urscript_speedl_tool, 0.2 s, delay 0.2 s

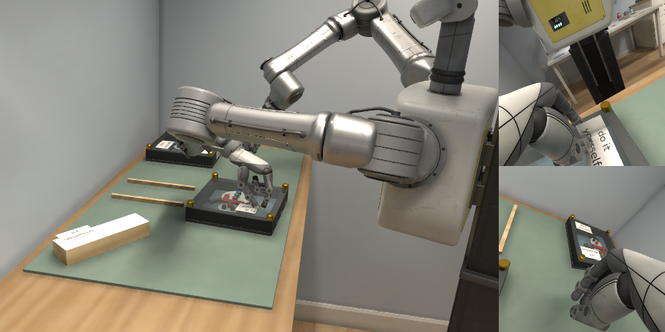R 40 515 1543, 0 100 -1, -74 0 67, 5, tips 17 40 134, 25 61 135, 7 62 136, -11 43 72. L 57 570 1253, 13 97 -22, -97 17 19, 0, tips 18 -43 131, 17 -68 135, 7 -47 76, -11 -45 67. Base. Camera 635, 2 35 94, 100 -6 0

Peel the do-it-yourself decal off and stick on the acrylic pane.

speedl(in_tool([0.000, 0.000, 0.000, 0.00, 0.00, 0.00]), a=5) # right
rq_move(242) # right
set_thumb([0.000, 0.000, 0.000]) # right
set_index([0.000, 0.000, 0.000]) # right
set_middle([0.000, 0.000, 0.000]) # right
set_ring([0.000, 0.000, 0.000]) # right
speedl(in_tool([-0.001, 0.002, 0.000, 0.00, 0.00, 0.00]), a=5) # left
rq_move(255) # left
set_thumb([0.024, -0.147, -0.075]) # left
set_index([0.034, 0.140, -0.081]) # left
set_middle([0.000, 0.003, -0.020]) # left
set_ring([0.000, 0.000, -0.013]) # left
set_base([0.000, 0.000, 0.00])
